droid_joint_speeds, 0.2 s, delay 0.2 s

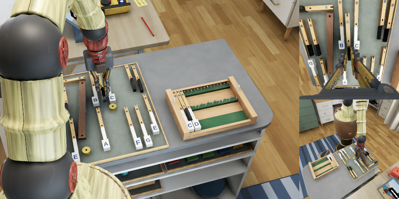R joints 2 30 36 86 0 28 161, 601 -16 811, 0 0 -100, 29 -96 0, 10. Torso joints 252. Base. Camera -278 -196 1754, 66 1 -75, 2 -100 1

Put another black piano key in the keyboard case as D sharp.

[0.46, -0.07, -0.01, 0.04, 0.00, 0.04, -0.46, 1.00, 0.000, 0.000, 0.000, 0.00]
